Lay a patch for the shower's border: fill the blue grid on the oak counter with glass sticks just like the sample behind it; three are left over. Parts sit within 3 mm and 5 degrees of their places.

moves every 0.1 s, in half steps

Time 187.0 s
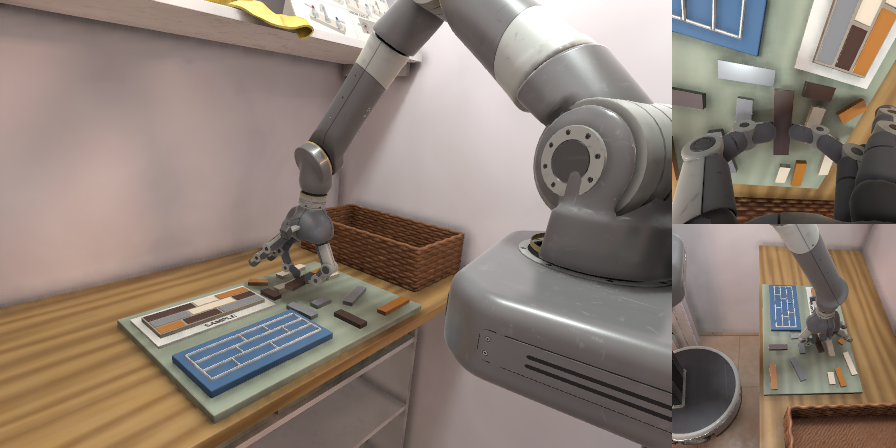C515 R483595471491599506416489553015t500478658i530618663m500516661r470617664e537450426

R453494410500508498500t500507497i500497502m500489495r500499500
R454500407500510498500i500495504m500488494r500495503
R454500405498510498500t500508496i500494504r500493505e456484454
R452498406498508498500m500487493r500492505e460486455
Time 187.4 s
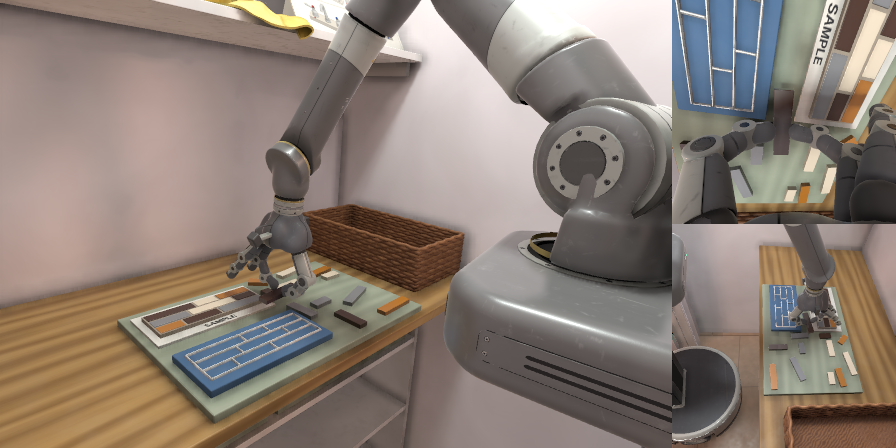C515 R474594453492600506419490558015t500478659i530614666m500516661r470614666e526445416

R454500407500508498500t500509495r500493504e455488450
R454502405500510500500t500510495i500496502m500486492r500495503
R452502406498510500500i500495503m500485492r500496502
R455506411498508498500i500494503m500484491r500496502
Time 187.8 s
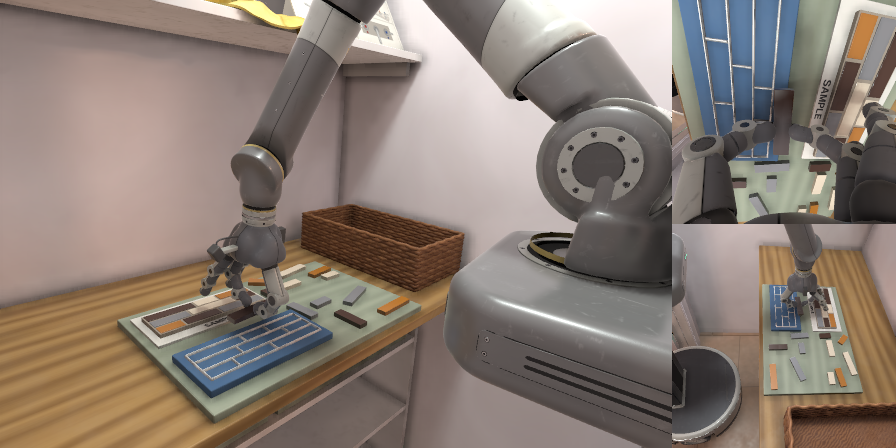C515 R462595430493600506424491565015t500478659i530607670m500516661r470605671e516443404

R458510415500508500500t500511494i500495503r500496502
R465510428500508500500i500495503m500483490r500497502
R469508441t500512494i500496502m500482490r500497502
R480504463500502500500t500512493i500496502m500481489r500497502
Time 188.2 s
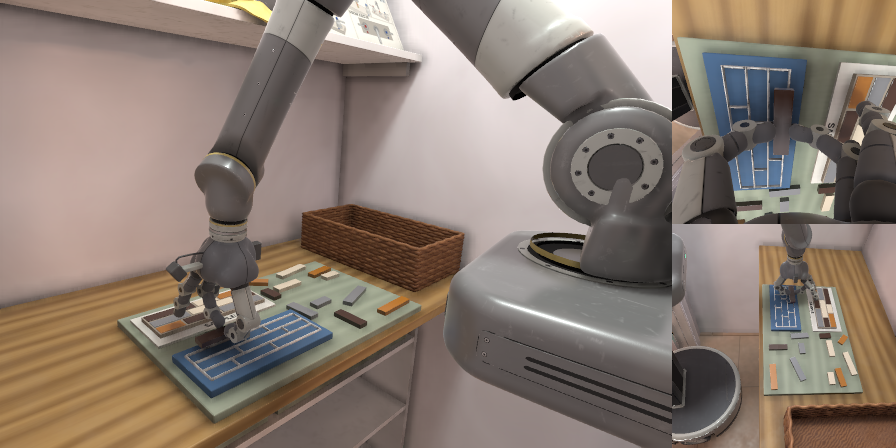C515 R454597413494600506428492568015t500478659i530601673m500516661r470601673e508444394

R489500478498502500500t500513493i500497502r500496502
R496498489498502500500i500497502m500480488r500496502
hold
hold
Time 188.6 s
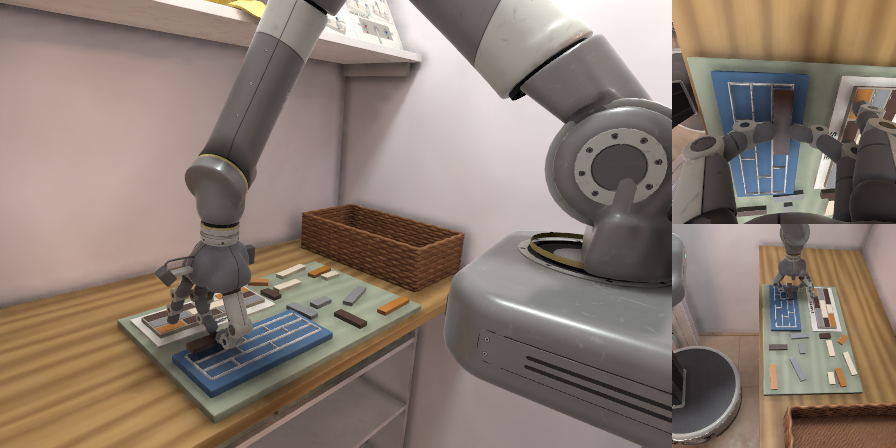C515 R453597410494600506429492570015t500478659i530597676m500516661r470597675e507444392

Rt500513492i500498500r500498501
R500500500
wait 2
R500506502
R502512502
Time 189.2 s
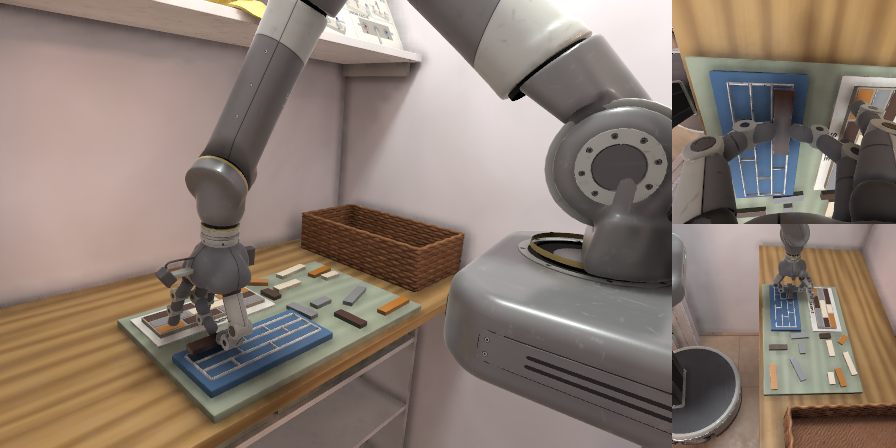C515 R453598411494600506429492569015t500478659i530595676m500516661r470595676e506444392

R502516500
R500516500502500500500t500510495m500485492
R500510500t500503498m500494497
R500504500t500499500m500501500
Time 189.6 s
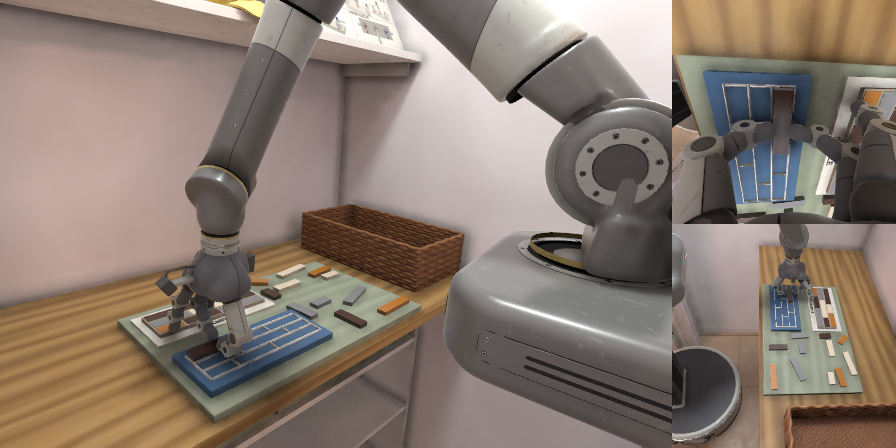C515 R453601411494600506429491569015t500478659i530595676m500516661r470595676e504446392

R500502500t500498500m500502500
Rt500496500m500504500
Rt500497500i500505498m500505500r500505497
Rt500499500i500515492r500516491
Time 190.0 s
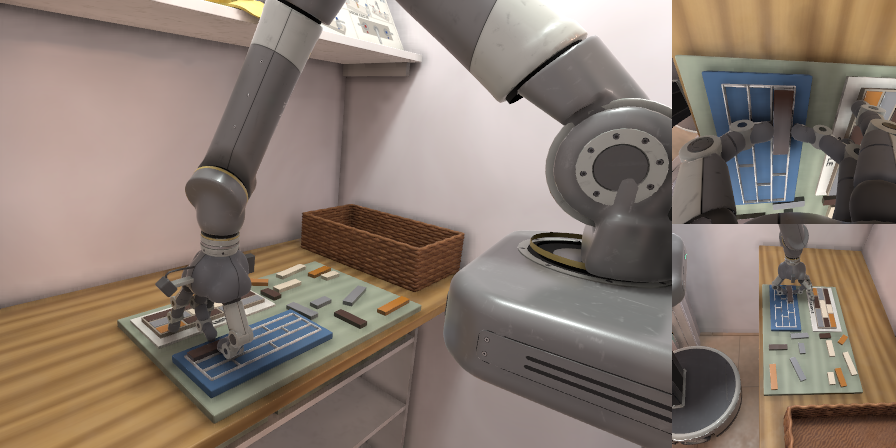C515 R453601411494600506428491569022t500475659i530598675m500520661r470598675e504447392

Rt500501499i500517491r500517491
Ri500516490r500516490
Rt500498499i500514490m500503499r500514489
R500492500t500489501i500512491m500512499r500511491
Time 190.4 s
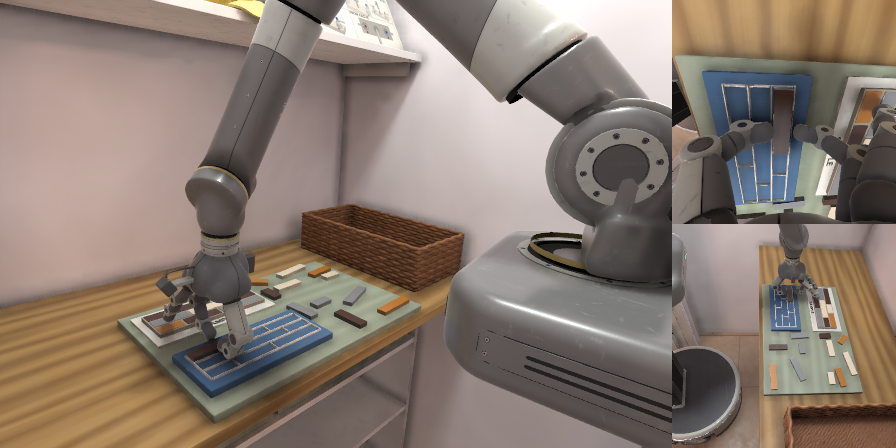C515 R453601411494600506428491569025t500475658i530618662m500523660r470618662e504446392

R503482504500498500500t500487502m500513500
R509474516500490500500t500490501r500504497
R517472533500482500500i500501499m500504500
R530478557498472500500r500501499
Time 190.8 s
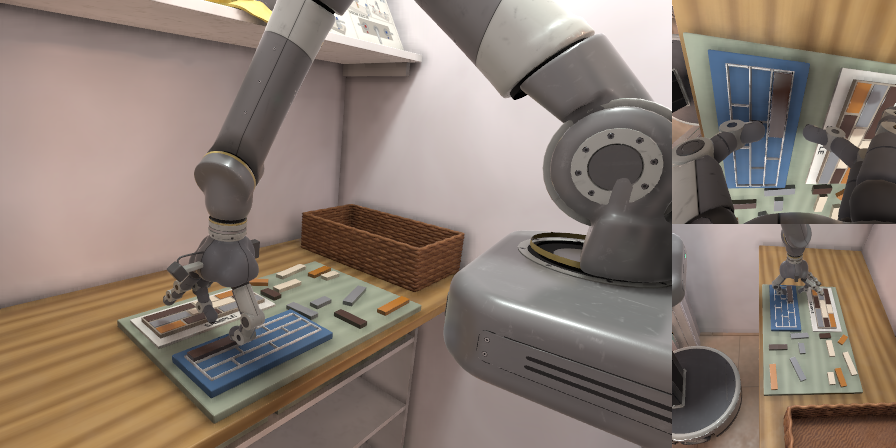C515 R455595416493600506422491561047t500464659i530624658m500534660r470624657e509443394

R540488577498462500500t500499499
R545496591498458500500
R548500594500458500500
R548500594500456500500
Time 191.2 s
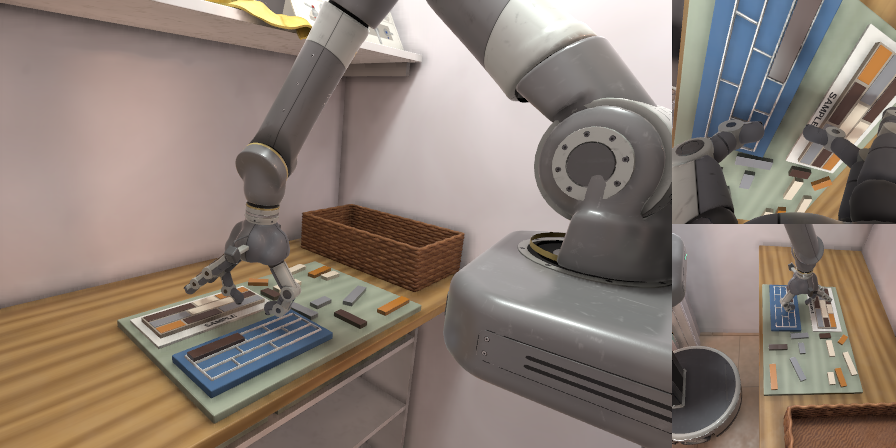C515 R465594436492600503406491533048t500463658i530624657m500534660r470624657e521444410

R548500594500456500500
R550502596500456500500
R548500596500456500500
R546500595500456500500e572534563
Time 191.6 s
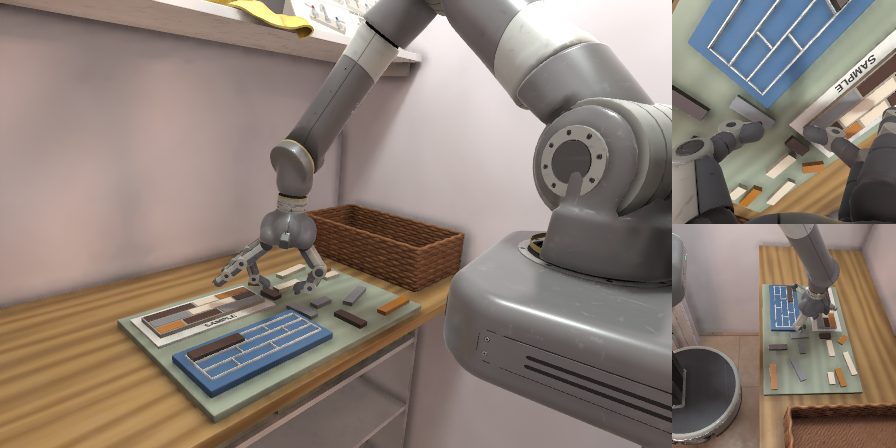C515 R476594457491600500400491499048t500463658i530624657m500534660r470624657e536449425

R546500595500456500500e569538559
R548502596500456502500e561538549
R548502594500456502500e554542544
R548502594500456500500
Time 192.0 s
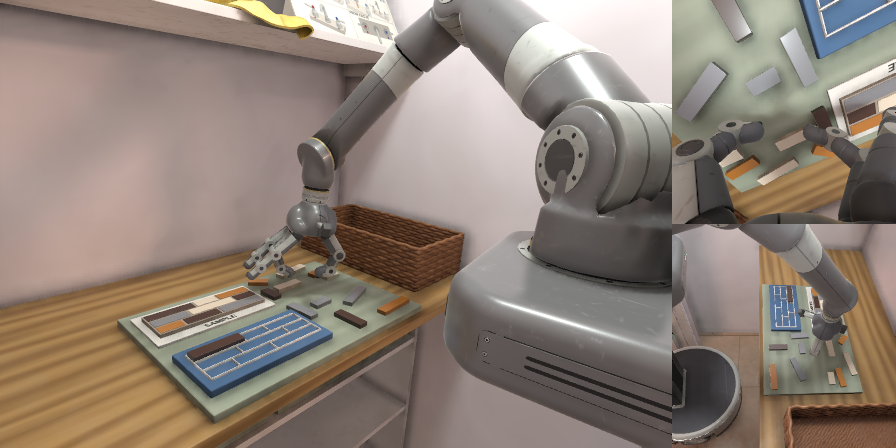C515 R487595478491600497407491466048t500463658i530624657m500534660r470624657e551458437

R546504595500456500500
R545510591500456500500
R542514585502458500500
R536512574502464500500
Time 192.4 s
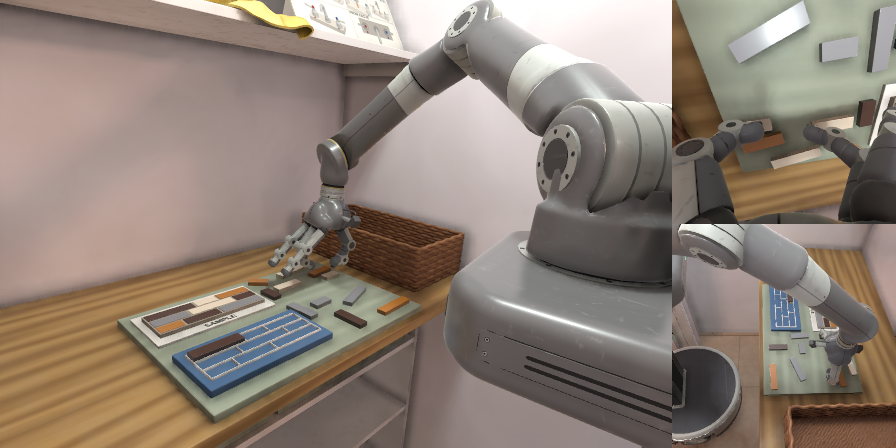C515 R497597497493600494423490438048t500463658i530624657m500534660r470624657e558469444

R529508559502472500500
R518504539502482500500
R513502522502490500500
R506500509500494500500
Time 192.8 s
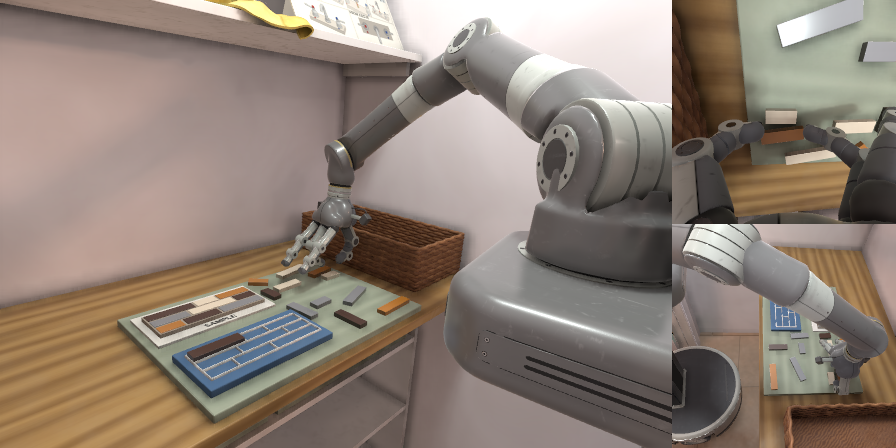C515 R501598505494600493431491428048t500463658i530624657m500534660r470624657e560475447

hold
hold
hold
hold
hold
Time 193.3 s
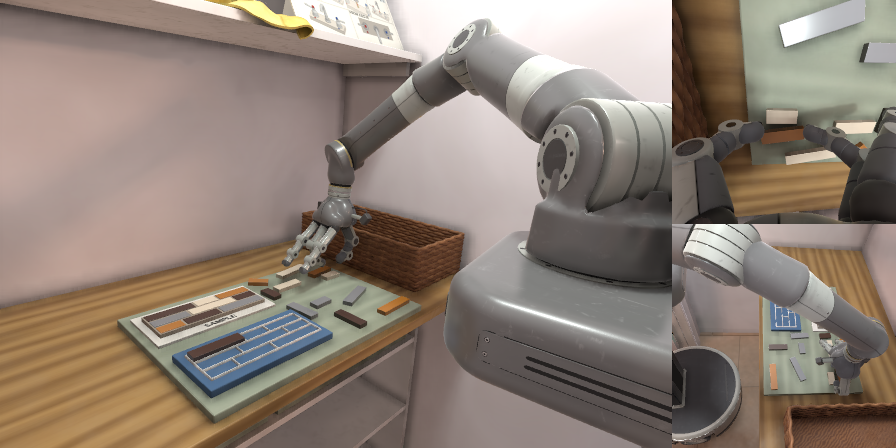C515 R501598505494600493432490428048t500463658i530624657m500534660r470624657e560476447

hold
hold
R500512500502502500500
R500526500
R500530500
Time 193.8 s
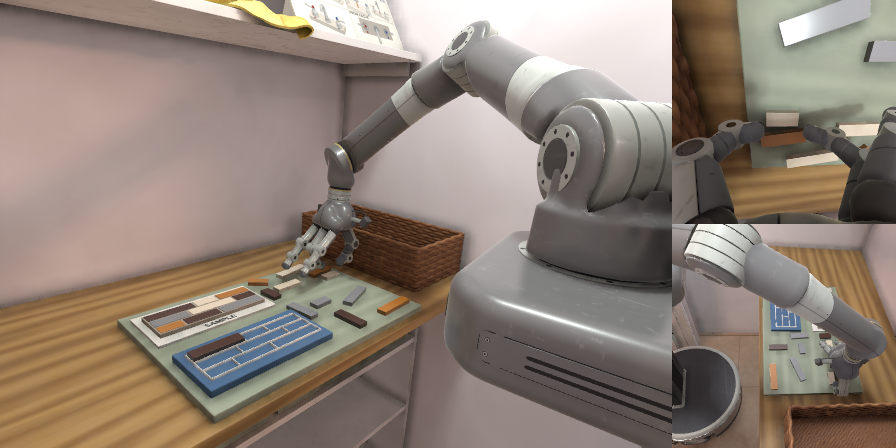C515 R501601505494600494431491428048t500463658i530624657m500534660r470624657e559477448

R500526500
R502518498
R500510500t500504500m500496500
R500506500m500495500
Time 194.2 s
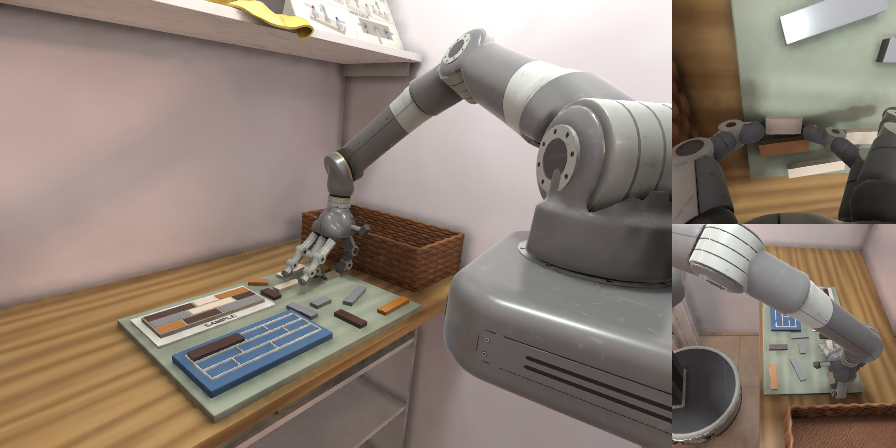C515 R501605505494600494431491428047t500464658i530624657m500534660r470624657e559480449

Rt500504500m500495500
Rt500506500m500495500
Rt500503499m500497499
Rt500503499i500497502m500495498r500496503
Rt500503498i500496504m500494497r500495504
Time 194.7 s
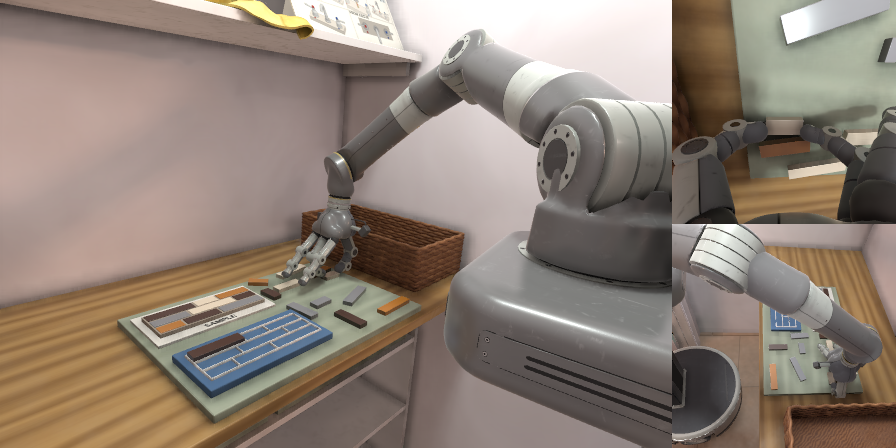C515 R501605505494600494431491428040t500468658i530623658m500530661r470624658e559480449

Rt500504499i500494505m500493497r500495504
R500492500i500493505m500492497r500496503
R500482498t500505499i500495504r500496503
R496468493i500495504m500491496r500496503
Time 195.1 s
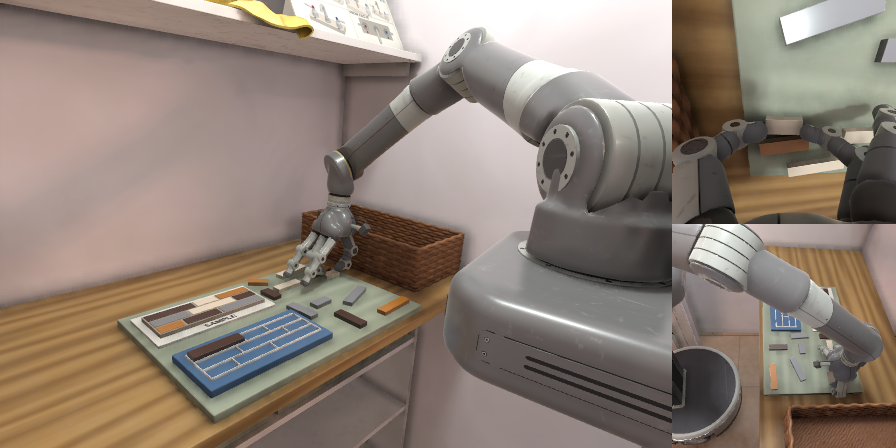C515 R501603505494600494431491428039t500467658i530616664m500530660r470618662e559478448

R492458481t500506498i500495503m500490496r500496503
R481460457t500507497m500489496r500496503
R470468433i500496502r500496503e500454480
R464482413t500508497i500497502m500488495r500496503
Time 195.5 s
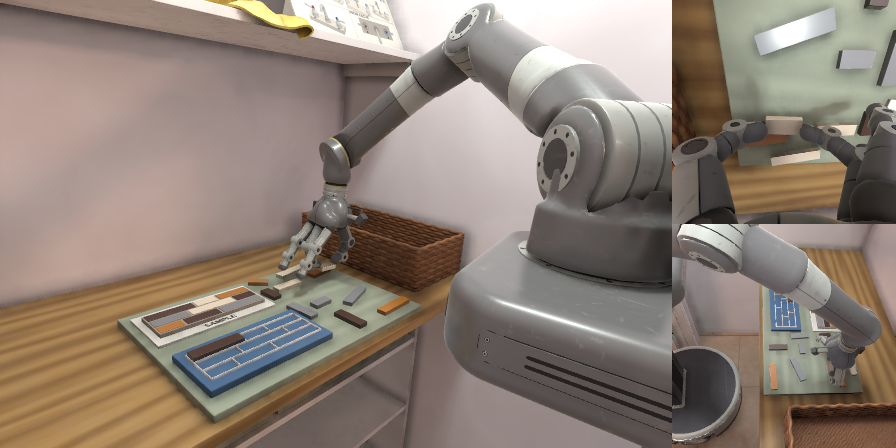C515 R498596498494600494431491428039t500467658i530611667m500530660r470614665e559469444

R463492408498500500500i500496503m500487495r500495504
R460498406t500509496i500496503m500486494r500495504
R458500406498500500500i500496502m500485494r500494504
R460500406
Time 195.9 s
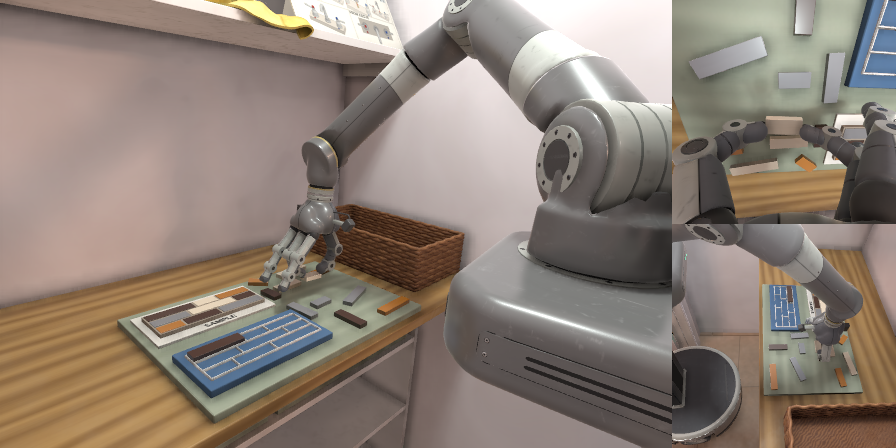C515 R488594475493600494431491428039t500467658i530606671m500530660r470608670e555460439

R460500406498500500500t500511495i500497502m500484493r500496502
R460500406i500497502m500483493r500496502
R460500406498500502500t500512495i500496502m500482492r500496502
R458500405i500496502r500496502e472484481
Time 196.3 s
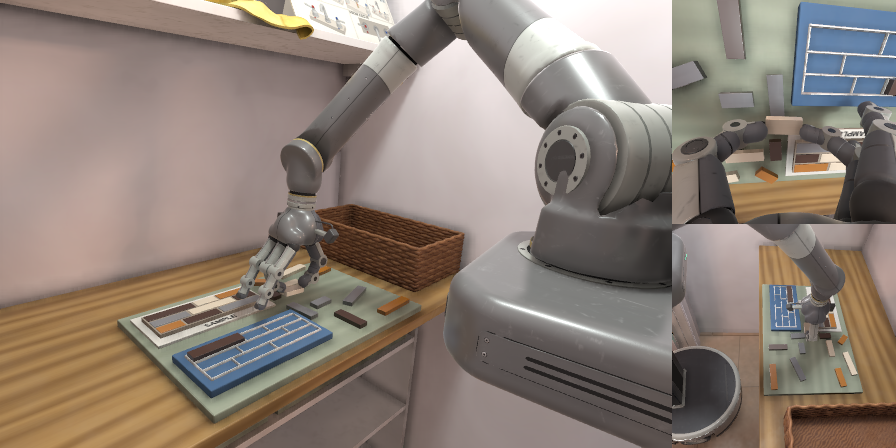C515 R479595454493600493431490429039t500467659i530602673m500530660r470603672e547454433

R460502406496500501500i500497502m500481492r500496502e468488482
R461506410t500513494i500497502m500480491r500496502e459490478
R464510415e457492478
R469508427t500514494i500496501m500479491r500496502
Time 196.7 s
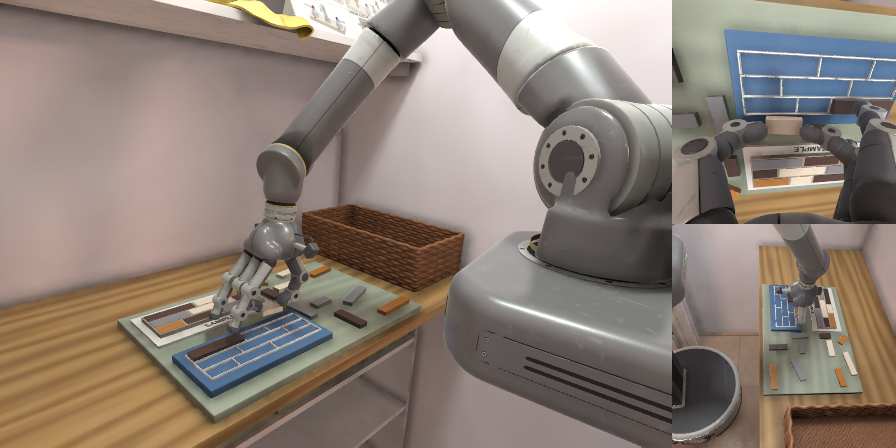C515 R470596434493599492431489429039t500468659i530598675m500530660r470598674e539452429

R476506444
R486504462498500502500
R491500477
R496498491
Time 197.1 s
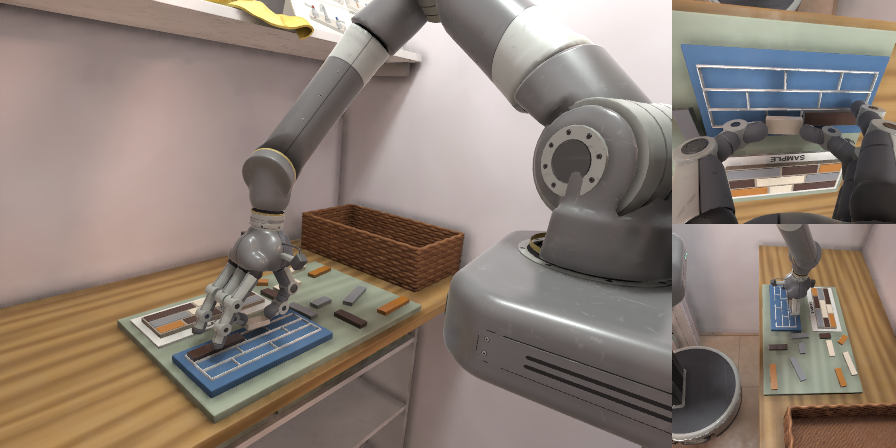C515 R466597425492599492431488429039t500468659i530595675m500530661r470596676e534451426

hold
R500500500i500499501r500499500
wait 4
R500500500
hold
hold
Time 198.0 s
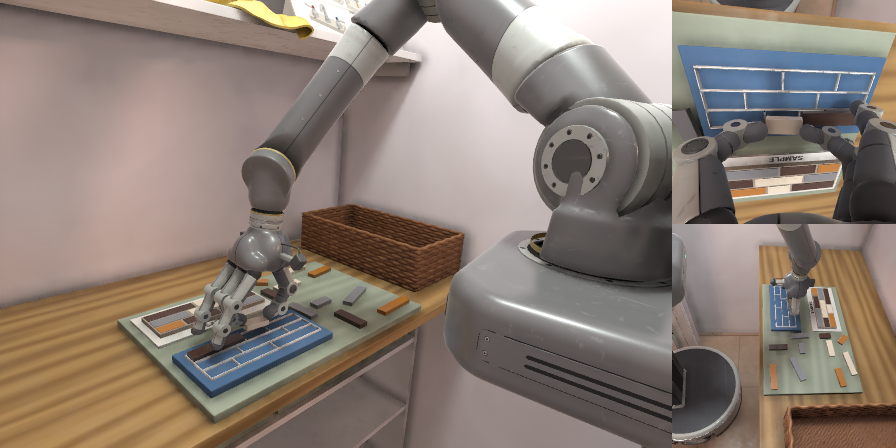C515 R466597424492599491431488429039t500468659i530594676m500530661r470595676e534451426

R500506500
R502512500500498500500
R502514500
R500514502t500510495m500484493
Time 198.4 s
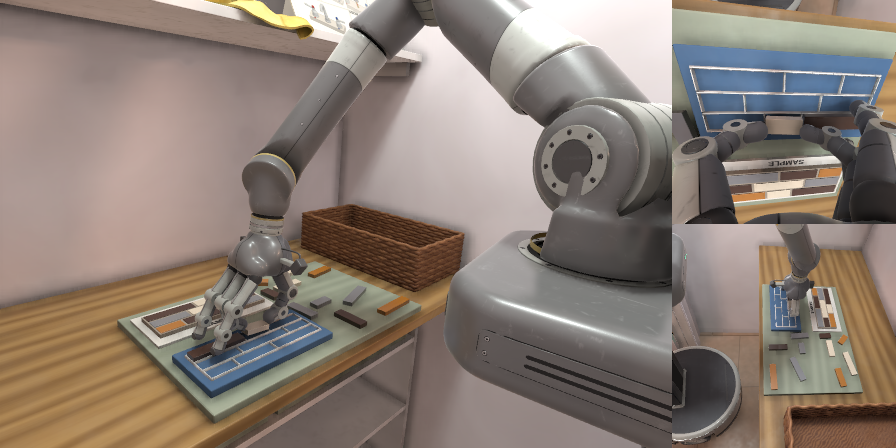C515 R466599424492599491431488428039t500468659i530594676m500530661r470595676e533452426

R500510500t500504498m500494498
R500506500t500499500m500501500
Rt500498500m500502500
Rt500496500m500504500
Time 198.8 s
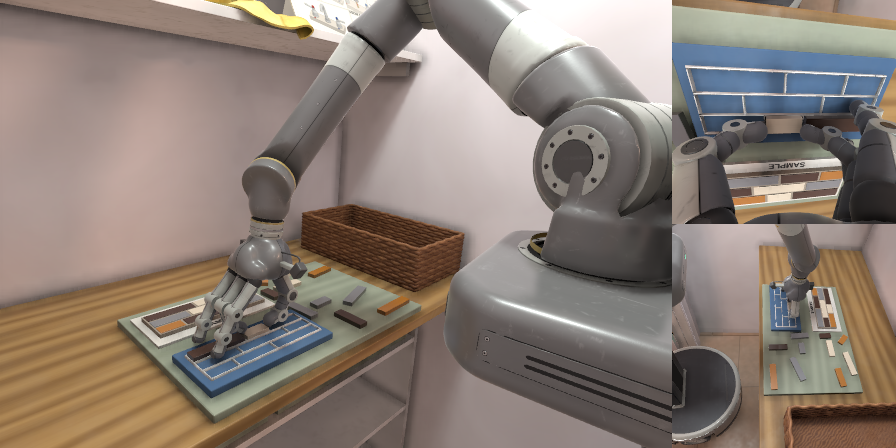C515 R466600424492599491431488428041t500467659i530594676m500531661r470595676e532453427

Rt500496500i500507497r500507497
Ri500518490r500518490
Ri500520489m500501499r500520489
Rt500500499i500518488r500519487
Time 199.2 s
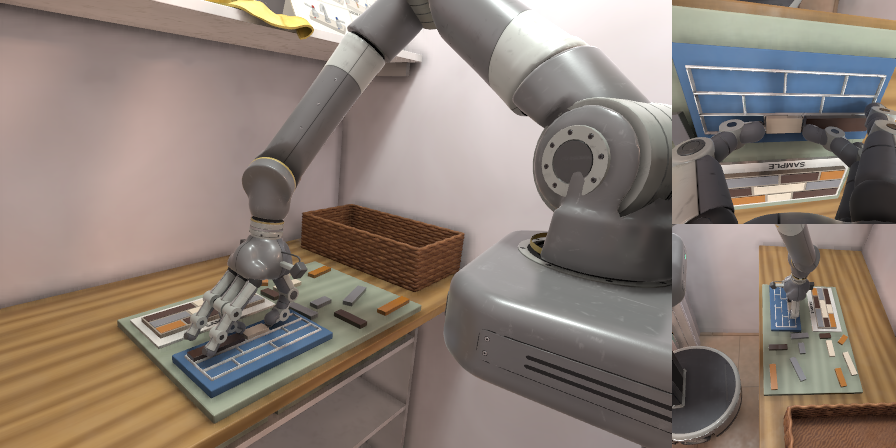C515 R466600424492599491431488428047t500464658i530610668m500534661r470610668e532453427

Ri500513490r500513490
R500492500i500505495r500509493
R502482502500502500500t500503500i500508493m500496500r500506495
R507476515500510500500t500509500m500495500
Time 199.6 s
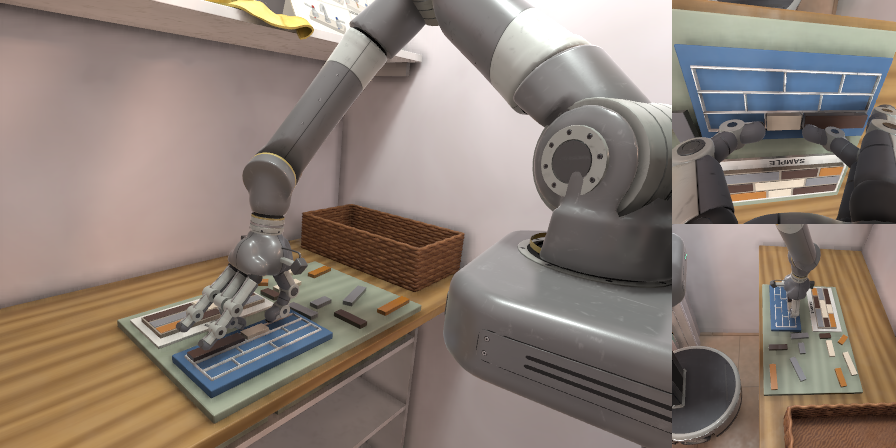C515 R467598425491599491430488429043t500465658i530619662m500532660r470624657e533452426

R511474533500518500500m500495500
R518480558500528500500t500505500m500495500
R524488579502536498500t500503500m500495500
R529494590500542498500t500499499m500498499r500503498
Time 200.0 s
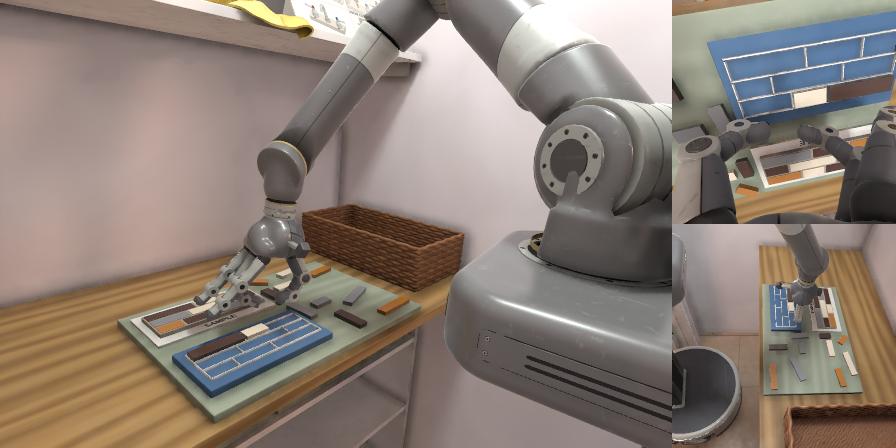C515 R471594439490599494416489448031t500472658i530622660m500526660r470622660e538450427

R530498596500546500500t500503498i500500499m500493497r500500499
R533500599502546500500t500499500i500503497m500498500r500502498
R530500598502546498500t500503499i500501499m500493498r500498502
R530500596502546498500t500500501i500505495m500502502r500503498
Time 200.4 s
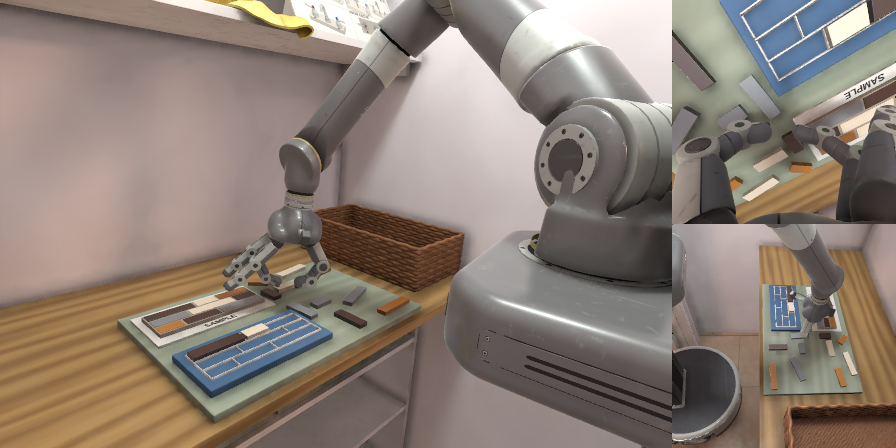C515 R478594461490599498402490481024t500473657i530619662m500521658r470623659e543452430

R530500598502546500500i500503497
R530498598502546500500e517522521
R532500598500546500500i500503497e515526521
R532502598500546500500i500503497e504528520
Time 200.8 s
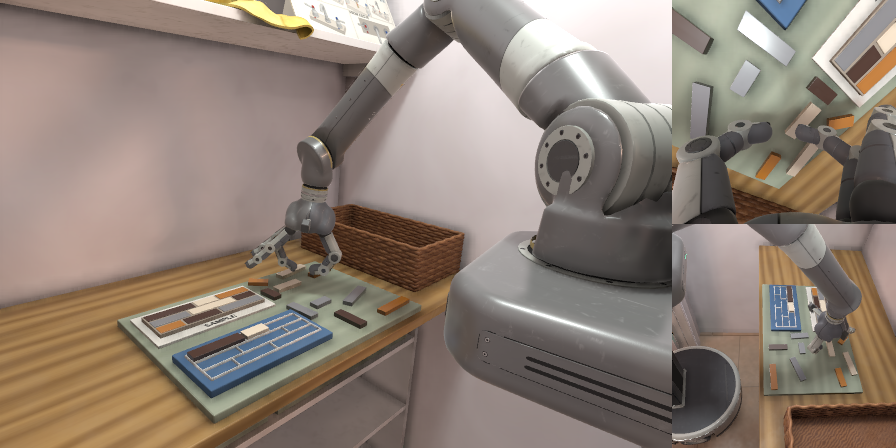C515 R485594483490600501402490517028t500473658i530618663m500524660r470624657e546456435

R530504596502546498500i500503497e500530520
R529508592502544498500i500504497e496536521
R528512586500540500500
R524512575502534500500
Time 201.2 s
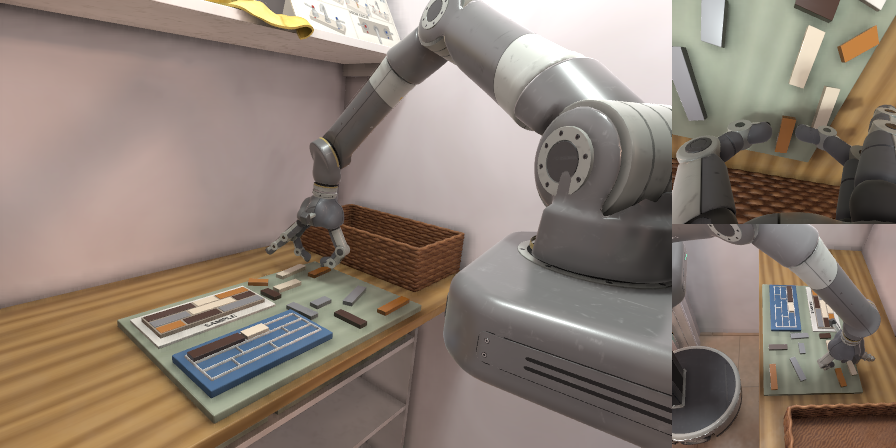C515 R491596501492600503411491545028t500473658i530618663m500524660r470624657e546465440

R518508560502528500500i500505496
R510504539502520500500i500505496
R507504523502512500500i500504496
R502510510
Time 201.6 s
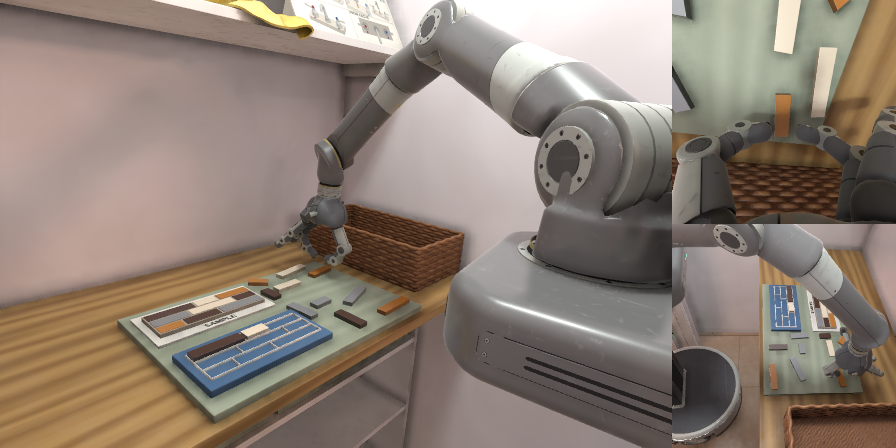C515 R494597511493600505420491559028t500473658i530622659m500524660r470624657e545470442

R500518502i500503497
R500516500i500503497
hold
Ri500505496
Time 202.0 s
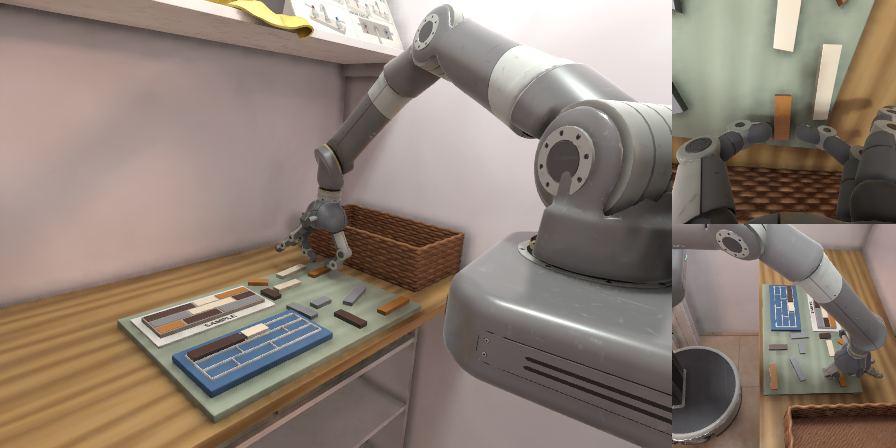C515 R494600511493600505420491559028t500473658i530621660m500524660r470624657e544472443

hold
R500502498i500503497
R500516498
R500528498t500504500m500496500
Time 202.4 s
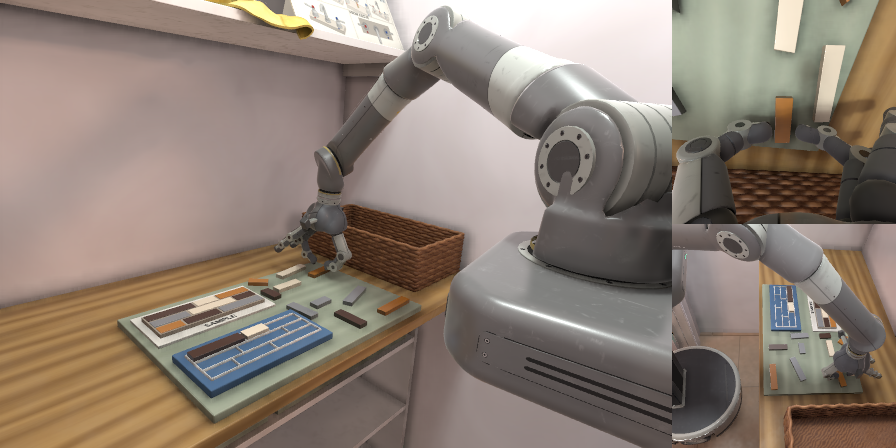C515 R494601511493600505420491559028t500473658i530625657m500524660r470624657e544472443

R498524500t500505500m500495500
R500514500m500495500
Rt500504500m500495500
Rm500495500
